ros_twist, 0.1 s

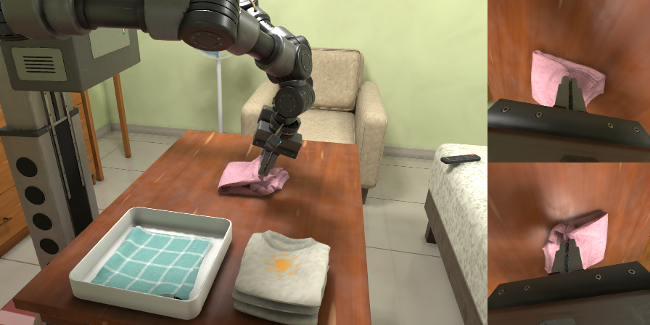R 539 -93 71, -32 12 -94, -95 -5 32, 4. L 534 26 68, -34 -11 -93, 94 1 -34, 3. Camera 603 -952 510, -12 89 -44, 99 13 0

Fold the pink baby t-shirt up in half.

right_twist: {linear: {x: 0.039, y: 0.003, z: -0.045}, angular: {x: 0.00, y: 0.00, z: 0.00}}
right_gripper: {position: 0.000}
left_twist: {linear: {x: 0.043, y: 0.002, z: -0.056}, angular: {x: 0.05, y: 0.06, z: -0.06}}
left_gripper: {position: 0.000}
